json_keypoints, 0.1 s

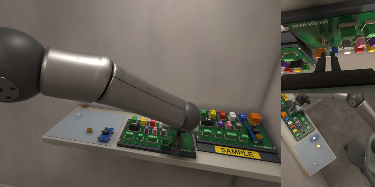R 786 -179 58, 61 47 -64, -61 79 0, 12. Base. Camera 323 -486 401, 61 70 -37, 77 -63 6
{"arm": {"points": [713.1, -235.5, 134.1, 796.0, -191.3, 57.7, 776.2, -165.8, 57.8]}, "base": [0.0, 0.0, 0.000]}

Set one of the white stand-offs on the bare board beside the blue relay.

{"arm": {"points": [714.1, -235.5, 129.1, 793.2, -186.4, 52.7, 780.9, -170.6, 52.8]}}
